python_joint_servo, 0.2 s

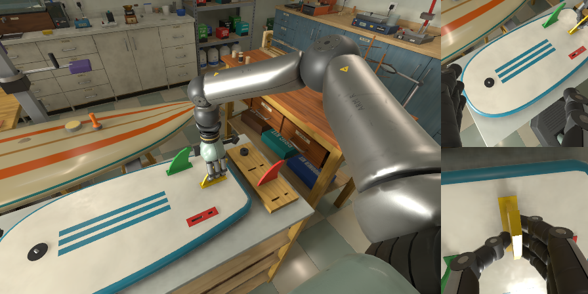R joints 104 31 -122 86 -70 19 -35, 558 -230 82, -12 0 -99, -99 2 12, 3, tips 0 -12 144, 23 8 147, 0 9 147, -23 9 147. L joints 10 105 27 144 -62 18 -147, 432 252 371, 53 -34 -78, -59 -80 -5, 126, tips 0 76 145, 23 -74 147, 0 -74 147, -23 -74 147. Torso joints 762. Base. Head -27 43. Camera 128 -37 654, 65 -33 -69, -45 -89 0
right.servo_j([1.812, 0.534, -2.135, 1.498, -1.222, 0.334, -0.616])
right.gripper.move(0.003)
right.move_thumb(0.000, -0.012, 0.144)
right.move_index(0.023, 0.008, 0.147)
right.move_middle(0.000, 0.009, 0.147)
right.move_ring(-0.023, 0.009, 0.147)
left.servo_j([0.168, 1.826, 0.465, 2.507, -1.079, 0.311, -2.557])
left.gripper.move(0.126)
left.move_thumb(0.000, 0.076, 0.145)
left.move_index(0.023, -0.074, 0.147)
left.move_middle(0.000, -0.074, 0.147)
left.move_ring(-0.023, -0.074, 0.147)
torso.move(0.762)
base.move(0.000, 0.000, 0.000)
head.move(-0.470, 0.758)

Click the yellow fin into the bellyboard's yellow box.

right.servo_j([1.812, 0.534, -2.136, 1.494, -1.221, 0.335, -0.620])
right.gripper.move(0.005)
right.move_thumb(0.000, -0.013, 0.143)
right.move_index(0.023, 0.009, 0.146)
right.move_middle(0.000, 0.010, 0.146)
right.move_ring(-0.023, 0.010, 0.146)
left.servo_j([0.166, 1.827, 0.464, 2.506, -1.078, 0.309, -2.558])
head.move(-0.468, 0.758)
